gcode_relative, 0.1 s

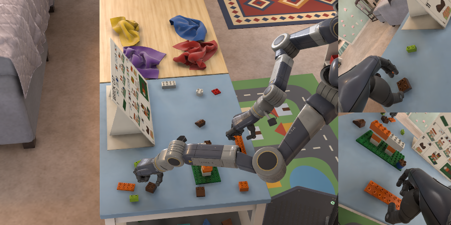R 372 81 794, -1 0 -100, 91 41 0, 27, tips 16 18 107, 16 76 107, 7 43 74, -10 40 66, -21 39 60. L 632 406 811, 0 0 -100, -99 12 0, 43, tips 15 -18 124, 24 -76 125, 6 -75 125, -10 -40 66, -22 -39 59. Base. Camera 182 1436 2138, 26 -70 -66, -94 -33 -1

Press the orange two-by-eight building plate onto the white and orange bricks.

T1 G91 G1 X0.0 Y0.0 Z0.0 A0.0 B0.0 C0.0 S27.0
T2 G91 G1 X-0.2 Y-0.5 Z0.0
